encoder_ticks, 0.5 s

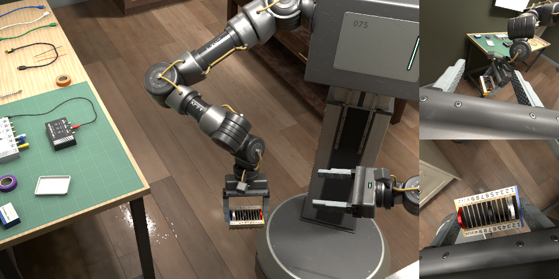R joints 54 48 -79 121 -69 -44 -51, 439 -250 844, 34 13 -93, 34 -94 0, 94. L joints 70 30 -88 107 -13 8 -109, 487 -72 1076, 1 -98 -22, -100 -2 5, 80. Torso joints 799. Camera 1246 -91 1919, -69 -22 -69, -31 95 0
2658,2598,1144,3430,1268,1547,1466,94,2839,2390,1045,3263,1895,2140,808,80,799

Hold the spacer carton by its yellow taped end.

2658,2598,1145,3430,1268,1548,1466,88,2615,2229,950,3188,2057,1810,607,80,799
